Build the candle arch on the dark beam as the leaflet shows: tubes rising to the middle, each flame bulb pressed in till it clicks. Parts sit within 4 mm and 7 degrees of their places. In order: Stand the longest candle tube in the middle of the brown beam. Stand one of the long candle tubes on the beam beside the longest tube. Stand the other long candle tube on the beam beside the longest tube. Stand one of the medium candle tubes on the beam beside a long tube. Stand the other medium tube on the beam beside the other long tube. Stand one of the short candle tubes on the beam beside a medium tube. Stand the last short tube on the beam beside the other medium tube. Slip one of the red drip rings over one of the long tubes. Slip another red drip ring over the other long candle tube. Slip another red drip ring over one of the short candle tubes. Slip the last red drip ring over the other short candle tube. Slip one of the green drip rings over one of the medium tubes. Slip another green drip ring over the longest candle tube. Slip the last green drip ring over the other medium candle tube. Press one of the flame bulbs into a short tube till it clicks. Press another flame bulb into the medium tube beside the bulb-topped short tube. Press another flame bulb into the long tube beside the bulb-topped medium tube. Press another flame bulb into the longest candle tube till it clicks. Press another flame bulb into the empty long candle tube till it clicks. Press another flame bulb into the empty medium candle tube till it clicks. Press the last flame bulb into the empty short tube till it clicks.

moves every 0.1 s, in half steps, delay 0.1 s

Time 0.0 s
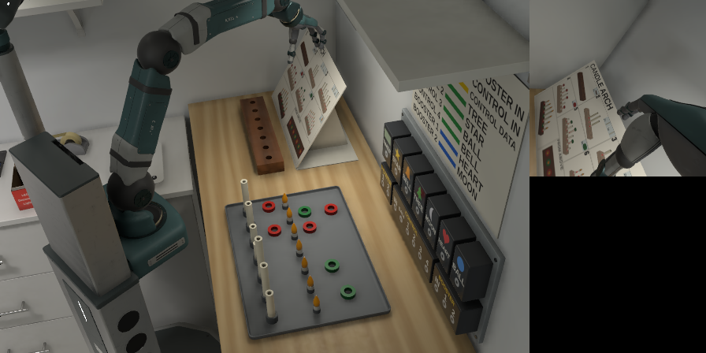C539 R515703635501600499574500568096t515488623i524605624m506606625e429654554

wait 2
Ri501500500
Ri502500500m501500500
Rm502500500
Rm502500500
hold
Ri501500500
hold
Rt500501500i500499500m500499500
R500502488500502500500t500511501i500485501m500488500
R496504467500504500500t500513501i500485501
R494508437500508500500t500514501i500487500m500488500
R492512410500512500500t500513500i500489500m500488500
R490516392500516500500t500513500i500488500m500488500
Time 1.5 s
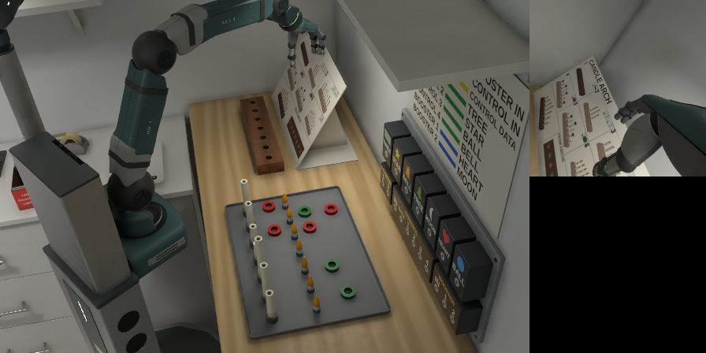C539 R514705626501600499576500564073t515503625i524589625m506593625e424650547

R491518386500518500500t500512500i500488500m500488500
R491520386500518502500t500511500i500488500m500488500
R493522386498520502500t500510500i500489500m500488500
R493522384498520502500t500509500i500495500m500489500
R493522382498522500500t500502500i500497500m500495500
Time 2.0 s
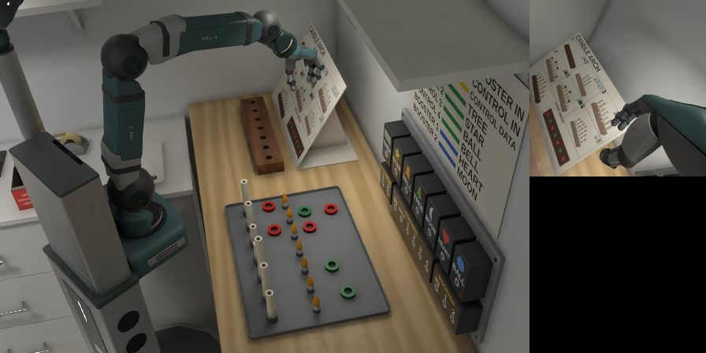C539 R510711594500600500587500549034t515521625i524570625m506571626e411646534

R493522382500522500500t500503500m500497500
R493522382498524500500t500503499i500497499m500498499
R493522382498524502500t501513497i499493498m500493498
R493524380498526502500t500505499i500497499m500497499
R493522380500528500500t501510498i500496500m500495499
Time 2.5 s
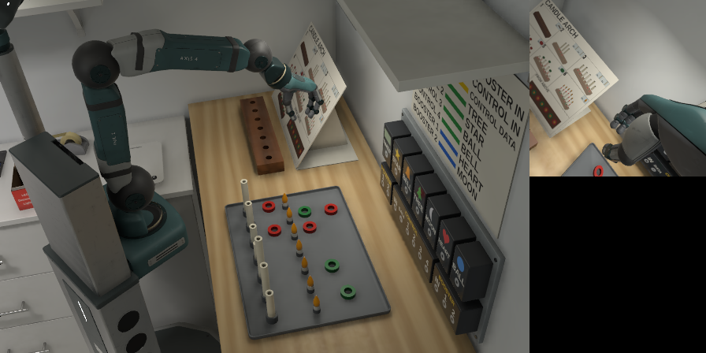C539 R508717565500600500596500529019t516531623i523564624m506565624e398645528

R493522380498528500500t499495501i501504501m500504501
R492520378498528500500
R492522378498530502500t499493502
R492520378500532500500
R493518380498532500500
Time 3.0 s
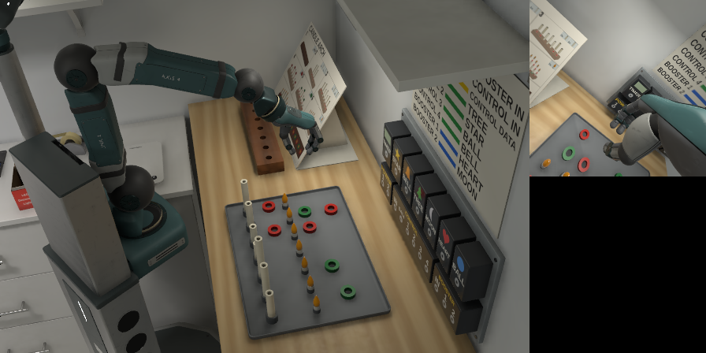C539 R505722539500600501600500506027t515526624i524568625m506568625e391646528

R494514394498526500500
R495510417498520502500
R497504447498512500500
R499500474
R500500488
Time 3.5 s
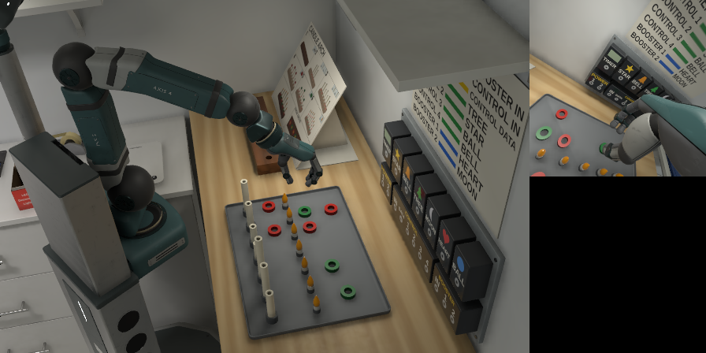C539 R504725520501600500599499487028t515525625i524568625m506568625e391646530

hold
hold
hold
B499500500
B490500500
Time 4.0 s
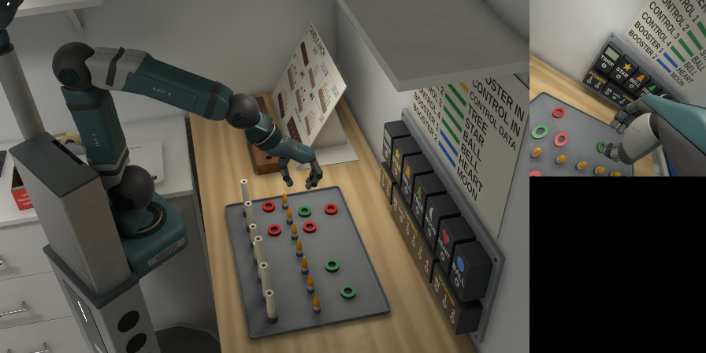C539 R504725519501600500599499487028t515525625i524568625m506568625e391646530

B475500499
B460500499
B450500499
B445500499
B446500498
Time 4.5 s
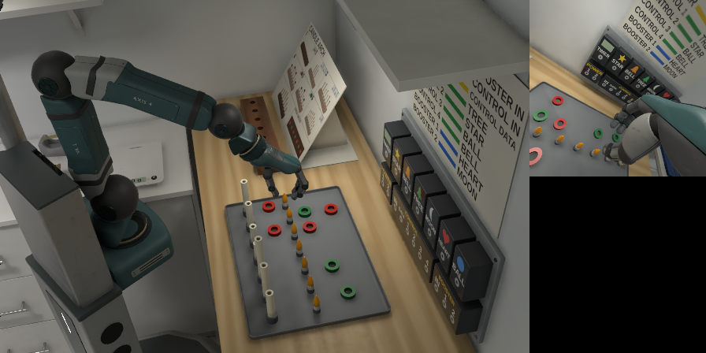C539 R491725506500600500599500487028t515525625i524568625m506568625e376646516

B452500498
B465500499
B481500500
R504502502500500502500
hold
